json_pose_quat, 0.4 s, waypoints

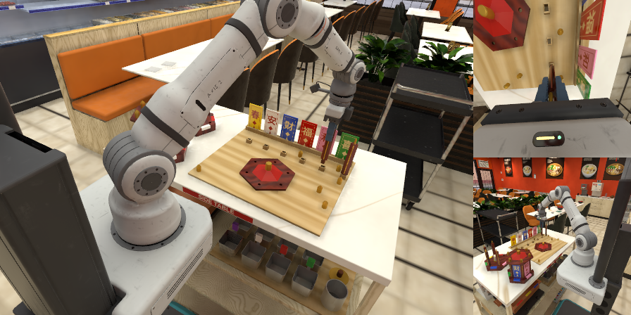R 629 -274 1049, 0 -1 -100, 100 -6 0, 13. Base. Camera -255 -366 1528, 73 36 -58, 48 -88 6
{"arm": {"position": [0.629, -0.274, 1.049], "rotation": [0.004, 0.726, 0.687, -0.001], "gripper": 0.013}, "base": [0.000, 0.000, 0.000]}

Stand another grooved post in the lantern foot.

{"arm": {"position": [0.621, -0.139, 1.081], "rotation": [0.001, 0.659, 0.753, 0.001], "gripper": 0.006}}
